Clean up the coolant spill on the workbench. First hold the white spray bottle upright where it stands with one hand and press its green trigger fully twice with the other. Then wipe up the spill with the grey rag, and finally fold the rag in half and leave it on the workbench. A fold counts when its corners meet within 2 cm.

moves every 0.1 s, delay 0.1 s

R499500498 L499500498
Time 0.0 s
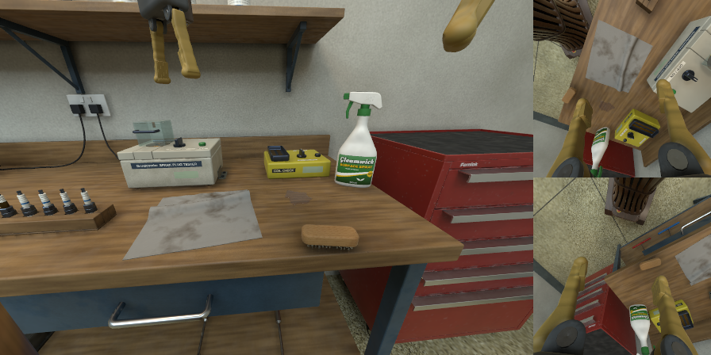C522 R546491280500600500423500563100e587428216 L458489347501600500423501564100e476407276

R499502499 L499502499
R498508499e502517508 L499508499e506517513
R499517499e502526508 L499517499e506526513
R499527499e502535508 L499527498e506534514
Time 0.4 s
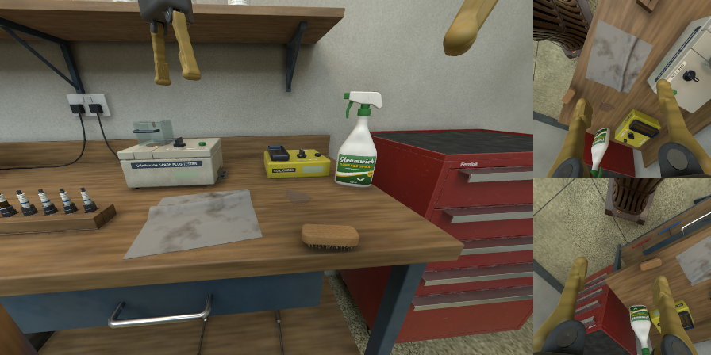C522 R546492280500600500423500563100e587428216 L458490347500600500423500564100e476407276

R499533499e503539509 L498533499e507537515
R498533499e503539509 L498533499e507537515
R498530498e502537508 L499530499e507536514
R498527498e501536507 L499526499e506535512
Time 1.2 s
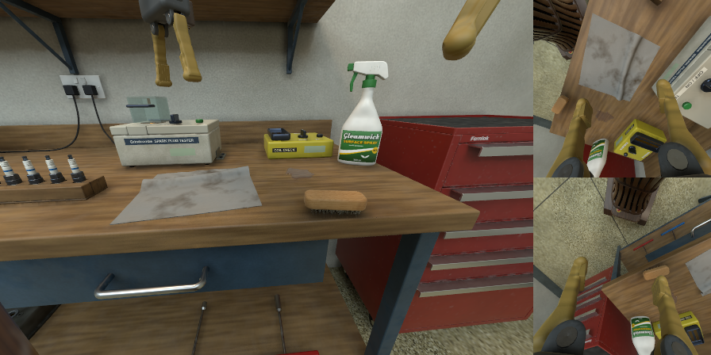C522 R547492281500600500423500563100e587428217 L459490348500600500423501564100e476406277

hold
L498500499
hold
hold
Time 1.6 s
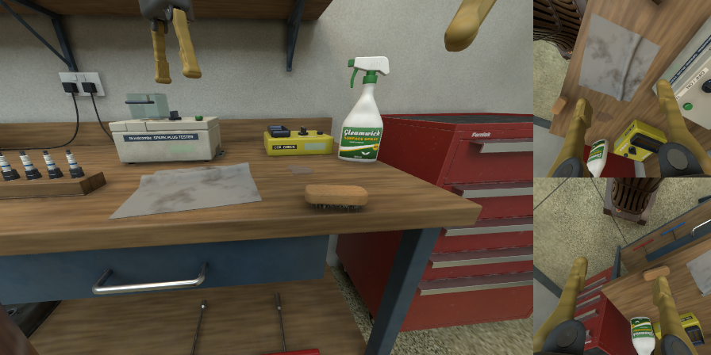C522 R546491281500600500423500563100e587428216 L459489348500600500423501564100e476407276

R499500499500500500460 L499500499500500500460
R500500502502499499500 L504500500501501498460
R502500507505498498500 L510500503503502496460
R505500514509497496500 L520501506505503492475
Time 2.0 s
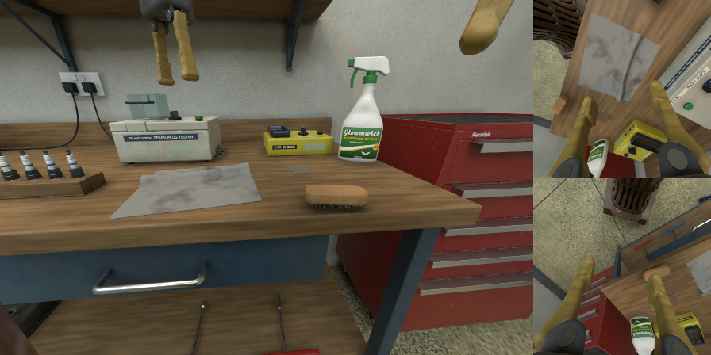C522 R547491281501600501422500563062e587428217 L460489348502600500423501564061e475407276

R509500521513496495500 L528501510507504489500
R512501529517494493500 L539502513509506485500
R515501535520493492500 L546502516511507483500e494502513
R516501538522492491500 L552502518512508481500e492503515
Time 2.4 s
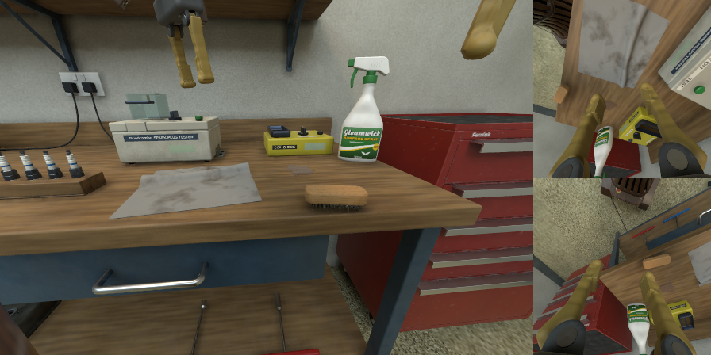C522 R550492290507598517419495558060e587428216 L471490352516598508428506569056e472405276

R516500540522492490500 L553502519513508480500e490503518
R516500540523492490500 L554501519513508480500
R516500540523492490500 L554501518513508480500
R515500540523492490500 L554501518513508480500
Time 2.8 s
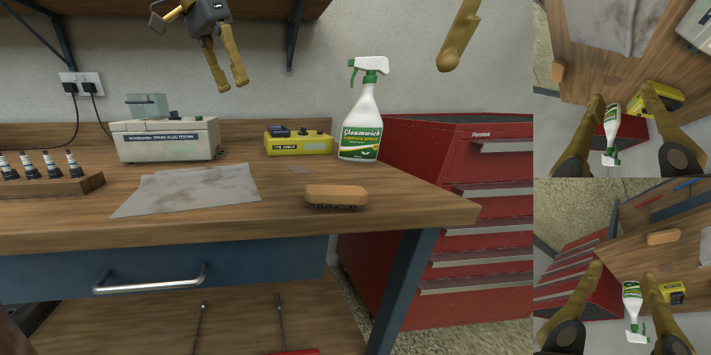C522 R555492301513591538414491550060e588428216 L486491358534592518435509575056e468404277

R516499539523492490500 L554501518514508479500
R515499539523492490500 L554501518514508479500e477514542
R515499539524492490500 L553501518513508479500e476519548
R516499539524492491500 L553500518513508479500e476525553
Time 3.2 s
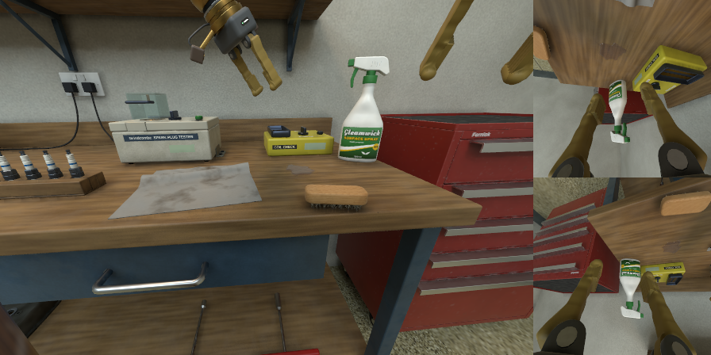C522 R561492316518575563409489539060e589431217 L505492365557578527445511583056e456405286

R516499539523492491500 L553500518513508479500
R515500539523491491500 L552500518513508479500
R514499539523492490500 L552501518513508480500
R515500538523492490500 L551500518513508480500e482557565
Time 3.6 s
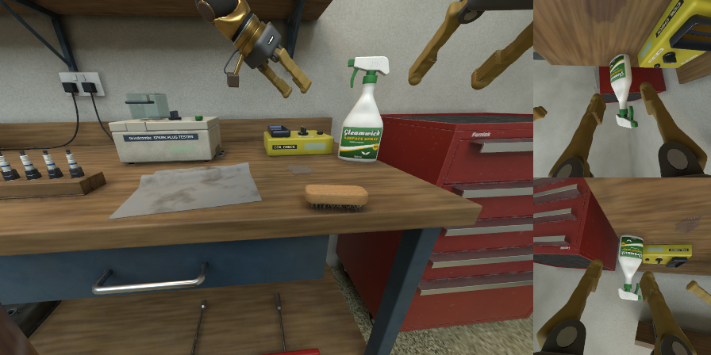C522 R566492327518558580405490529060e591435219 L521492370573562530455511589056e446411297

R515499538523492490500 L551500517513508480500e491563562
R515499538523492490500 L550500517513508479500e503566557
R514498537523492491500 L548500517513507479500e518564549
R513499534522492491500 L544500517512506480500e530557539
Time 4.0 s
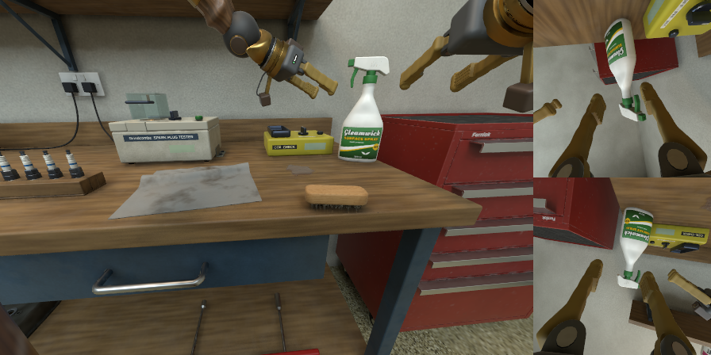C522 R570492340515535593402494518060e595446224 L538493376587541529466507594056e437427314

R513499529519493492500 L539501515511505483500e538549530
R510499521515495494500 L531501510509504486500
R507499515511497495500 L521501506507503490500
R503499508507498497500 L512500502
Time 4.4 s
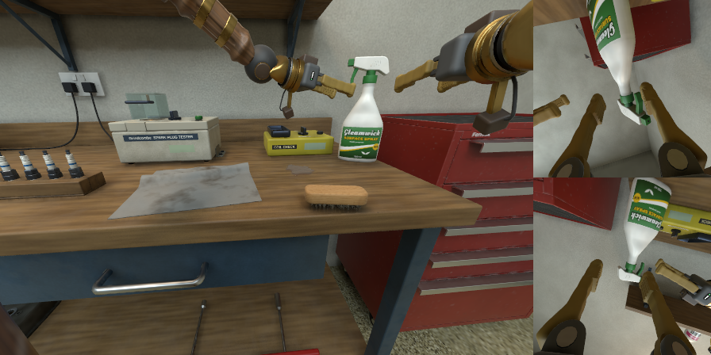C522 R574492350510514599401499510060e599464227 L551493382594520527472501596056e443442325

L505500500502501497500
L501500498
hold
hold
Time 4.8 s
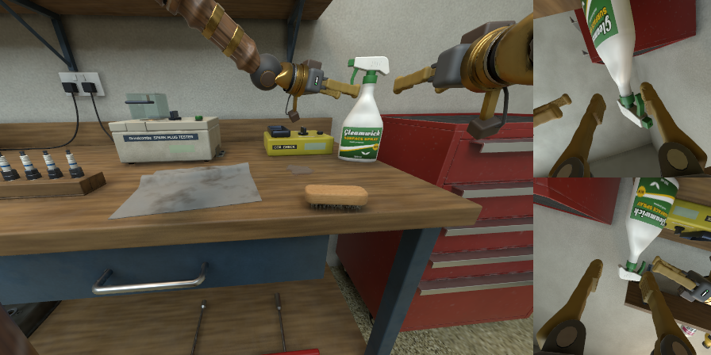C522 R575492352509510599400500509060e599466228 L553493382595518526473500596056e445444326

hold
hold
hold
R498498497 L497499497
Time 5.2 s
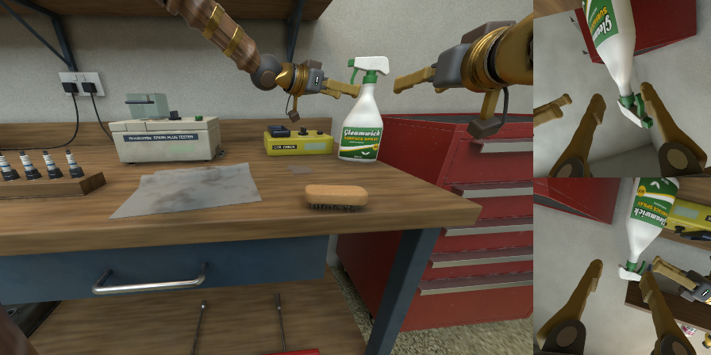C522 R575492352509510599400500509060e599466228 L553493382595518526473500596056e445444326

R498497497
L497498497
hold
hold
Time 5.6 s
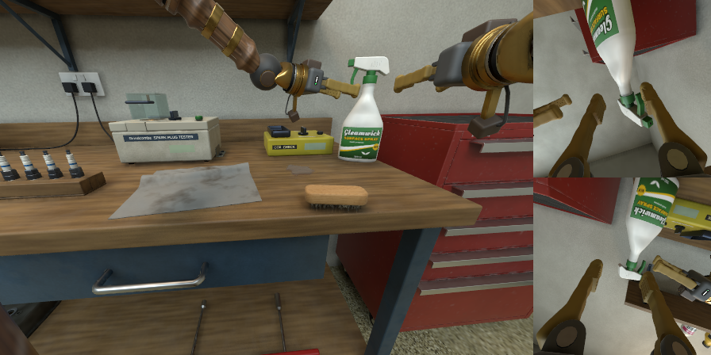C522 R575491351509510599400500509060e599466228 L552493382595518526473500596056e444444326

hold
L502500499
L507501500
L516503502
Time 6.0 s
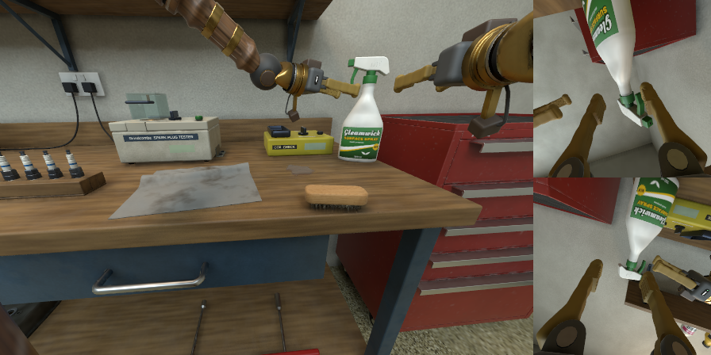C522 R575491351509510599400500509060e599466228 L553493382595518526473500596056e445444326

L523504503
L528505505
L531506506
L532506506
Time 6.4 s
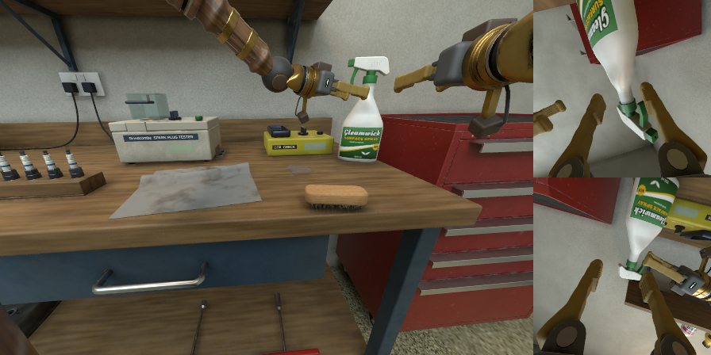C522 R575491351509510599400500509060e599466228 L562494385595518526474500596056e454447326

L530506505
L524504503
L517503501
L509501500
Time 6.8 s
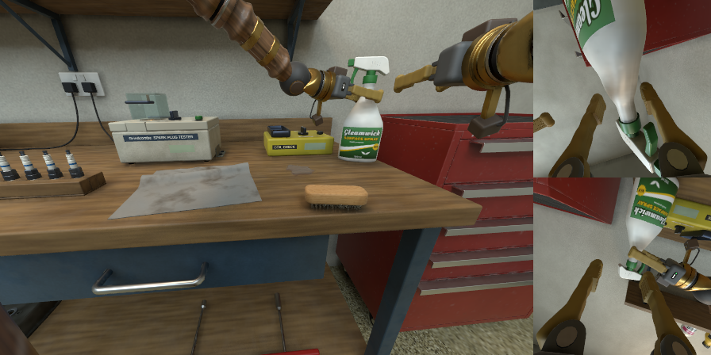C522 R575491351509510599400500509060e599466228 L571496387595518526474500596056e464451326

hold
hold
hold
hold
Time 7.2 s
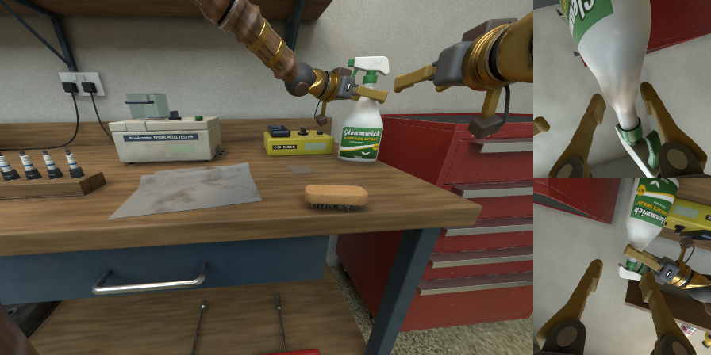C522 R575491351509510599400500509060e599466228 L572496387595518526474500596056e465452326

L497500497500500500464
hold
hold
hold
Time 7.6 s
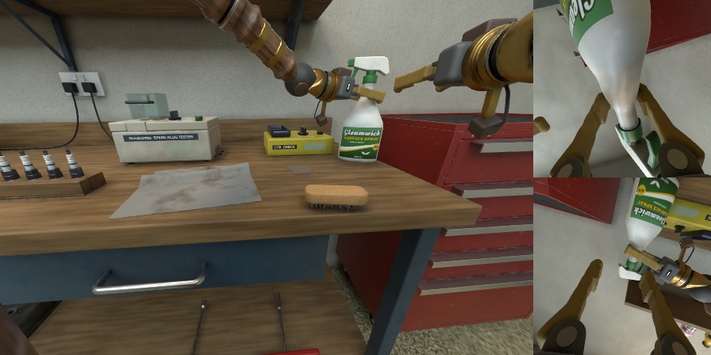C522 R575491351509510599400500509060e599466228 L572496387595518526474500597032e466452326

hold
hold
hold
hold
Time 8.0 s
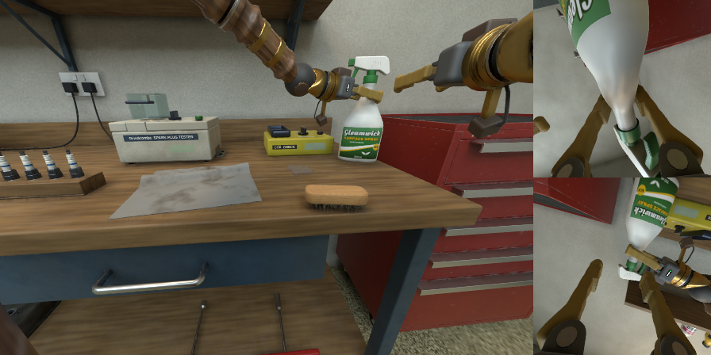C522 R575491351509510599400500509060e599466228 L572496387595518526474500597031e466452326

hold
L497499497
L497496497
L497489497
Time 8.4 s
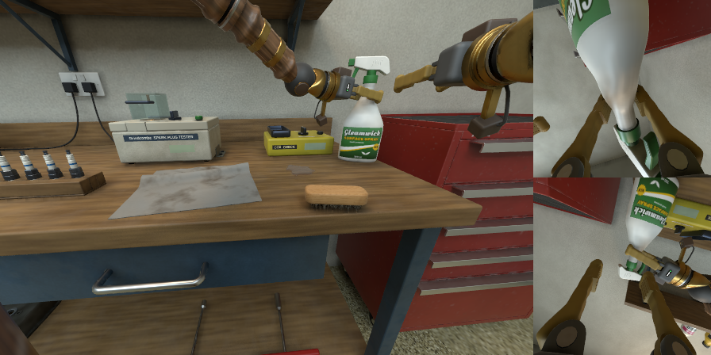C522 R575491351509510599400500509060e599466228 L572496387595518526474500597031e465452326

L497482497
L497473496501499499500
L497471496501497499500
L496473494501495499500
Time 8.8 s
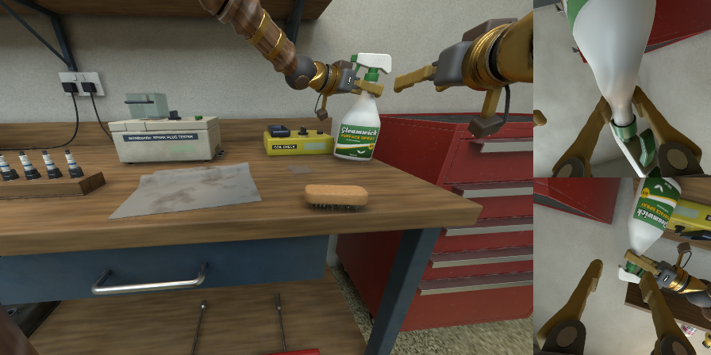C522 R575491351509510599400500509060e599466228 L572492387595518526474500596023e465449325

L496478490501491499500e508493495
L497485484500489499500e509492494
L497491481500486500500
L498500481500487501500
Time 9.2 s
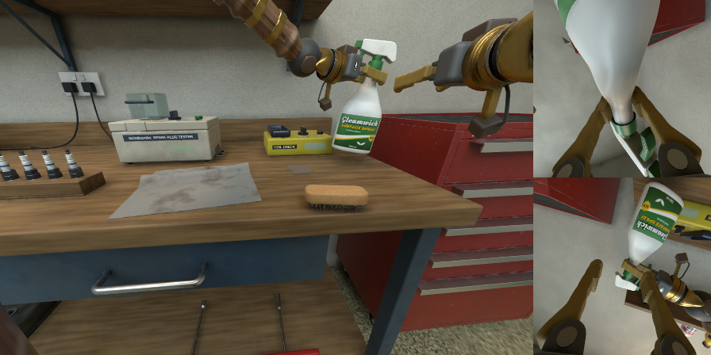C522 R575491351509510599400500509060e599466227 L572485386592516534465500594022e463444323

L498506485500489501500
L498512490500493501500e532502490
R498499498 L498516494e531511495
L498517496500498500500e529516498
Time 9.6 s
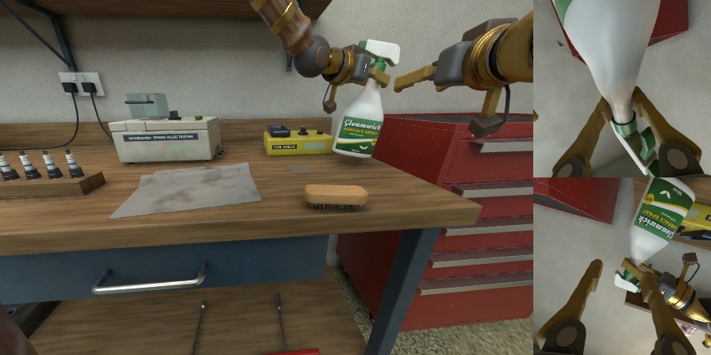C522 R575491351509510599400500509060e599466228 L572488383588517545454500589022e468437318

L499517496e529519499
L498515496e526520501
L498514496e524519500
hold
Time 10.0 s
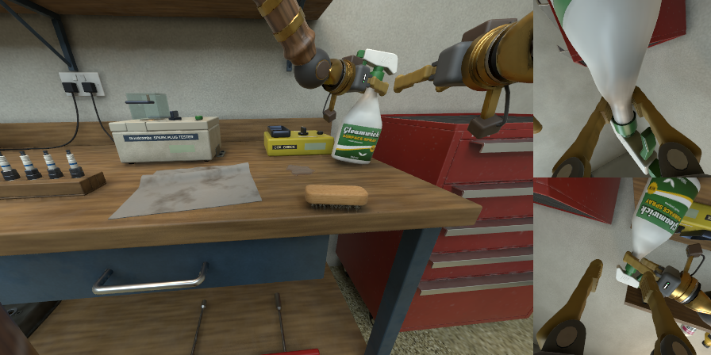C522 R574491351509510599400500509060e599466228 L572492383587515546453500588022e474437316

L500514498
hold
L499508497
hold
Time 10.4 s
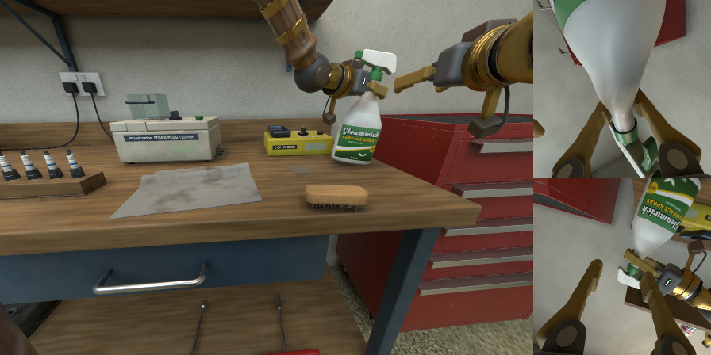C522 R574491351509510599400500509060e599466228 L572494383587515546453500588022e477437315

L499507497
L499508497499500501534
hold
hold
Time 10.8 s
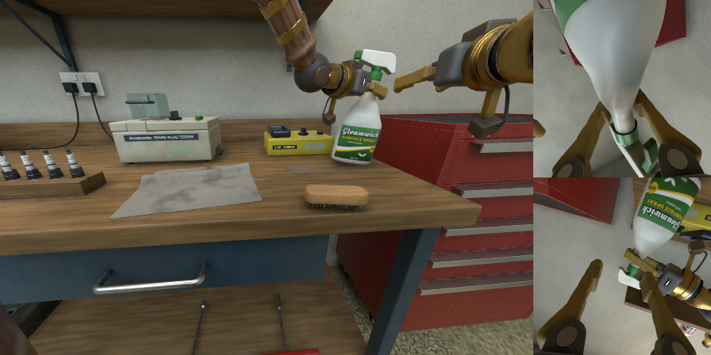C522 R575491351509510599400500509060e599466228 L572495383587517546453500588035e477437315

hold
hold
hold
hold
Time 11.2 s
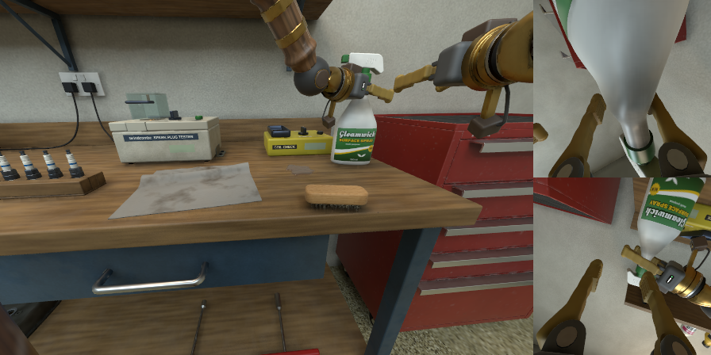C522 R574491351509510599400500509060e599466228 L572496382587516546453500588056e477438315

hold
hold
L500500497
L499503497e514516502
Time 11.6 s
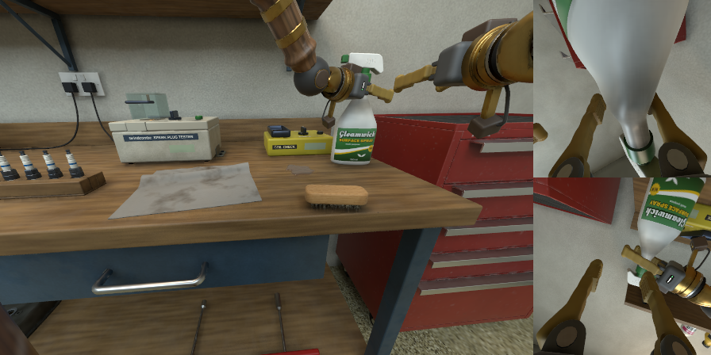C522 R574491351509510599400500509060e599466228 L572496383587516546453500588056e477438315

L497507496e516517501
L492509493e517513498
L482510488e516507495
L470507483e516498489
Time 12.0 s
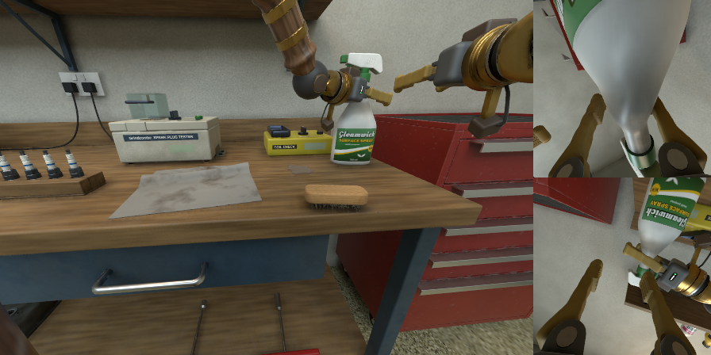C522 R575491351509510599400500509060e599466228 L570498382587517546453500588056e480437313

L459504477e516491483
R498499499 L452500475500501500500e508488485
R497500502 L452496477500503501500e497489494
R494501507 L458493484500507501500
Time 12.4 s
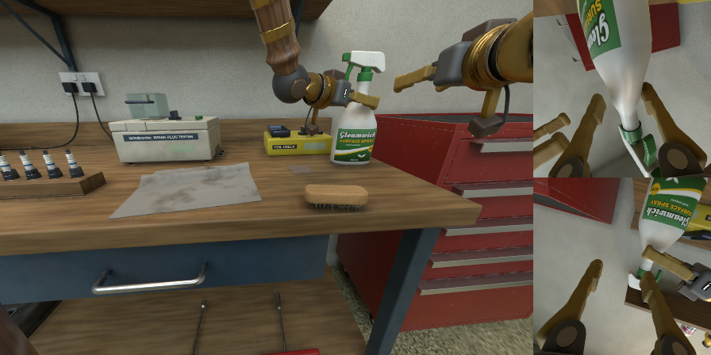C522 R574491351509510599400500509060e599466228 L557499375588517545454500589056e481429306

R492502513 L469489494499513502500
R490503517 L479487504499518503500
R489504519 L485484511499522503500
R488504520e478517524 L488483514499524504500e484526528
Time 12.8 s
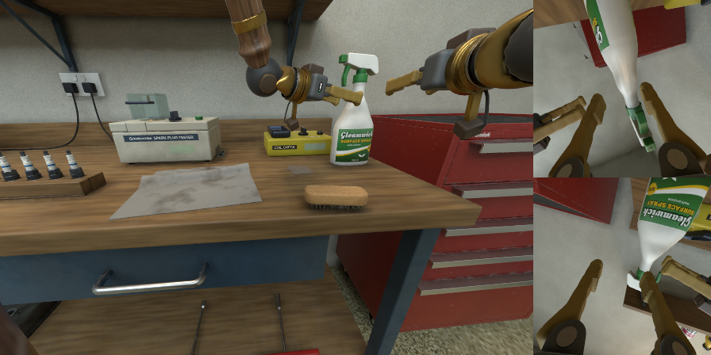C522 R572492356509510599400500509060e596467231 L550497374592519533466500594056e475427308

R488504520e477517524 L489482516499525504500
R488504521e476518523 L490482516499525505500
R488503520 L490483515499524505500
R489503517 L490485512499522505500
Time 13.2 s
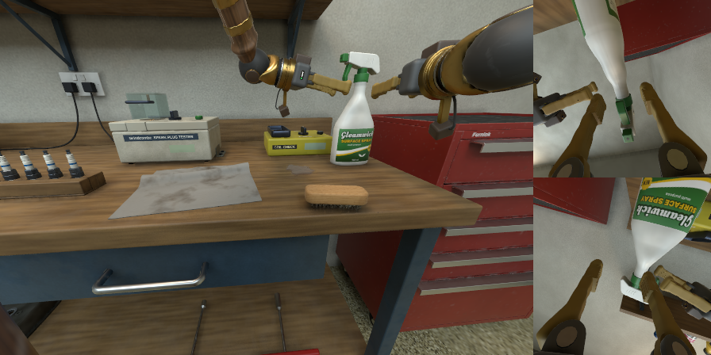C522 R569494364509510599400500509060e589470238 L546490380597523504496500600056e468433316

R491502513 L491489508499517504500
R494501508 L493493504500512503500
R496500504 L496495500500507501500
hold
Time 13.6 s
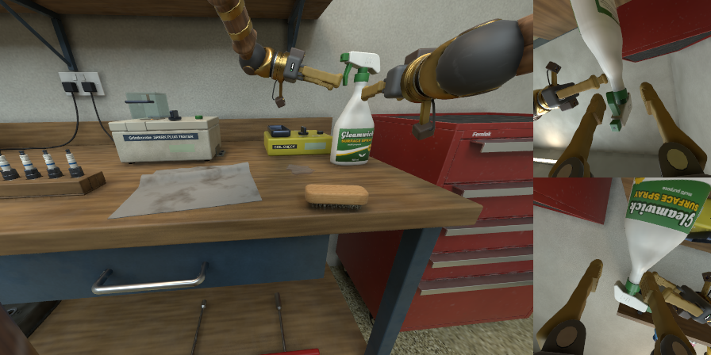C522 R567495368509510599400500509060e585471241 L544487383595527488512501599056e469440320

hold
hold
hold
hold
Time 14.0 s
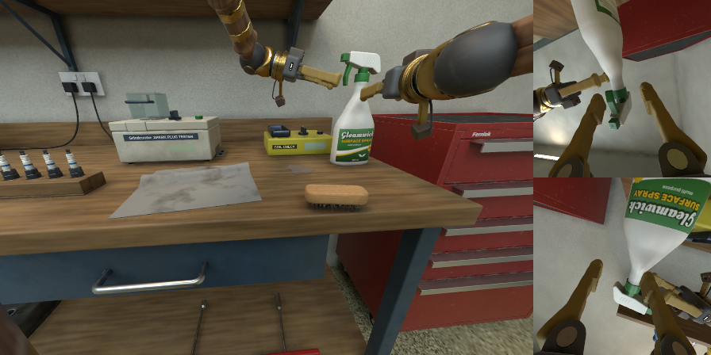C522 R566495368509510599400500509060e585471242 L544487383595527487513501599056e468441320

hold
hold
R495497499500497500486 L496499498500500500460
R492495500500493500500 L494498498500500500460
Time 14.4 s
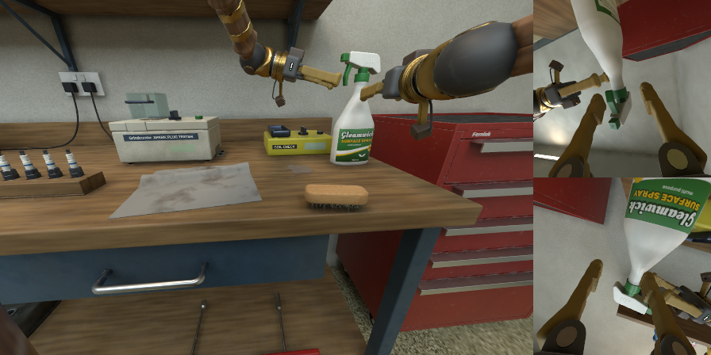C522 R566495368509510599400500509057e585471241 L544487383595527487513501599053e468441320

R486491502500488500500 L489497499500500500460
R482489504500484500500 L487496499500500500463
R482490505500484500500 L485496499
R484492506500487500500 L486497499
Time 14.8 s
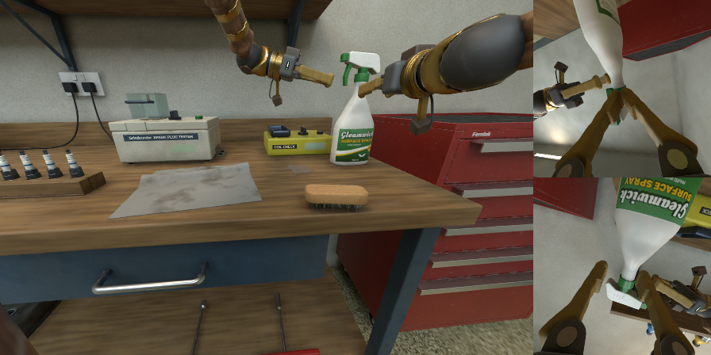C522 R562492370494511599400500494046e585471241 L541486384595527487513501599000e467440321

R489495510500492500500
R492497517 L493498498
R494499523501498500500
R493500525
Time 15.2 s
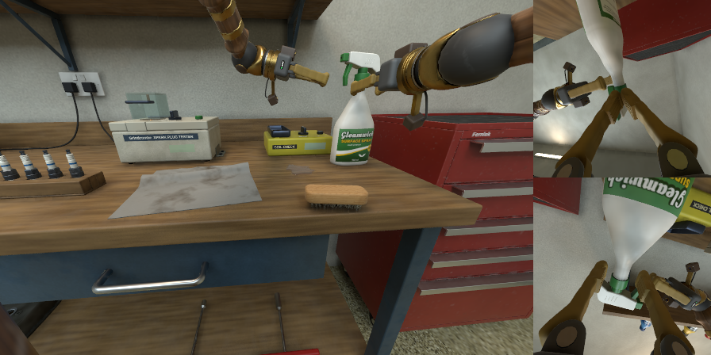C522 R559491374487511599401500487046e582472243 L539486384595527487513501599000e465440321

R494499521
R495500513
R496498505
hold
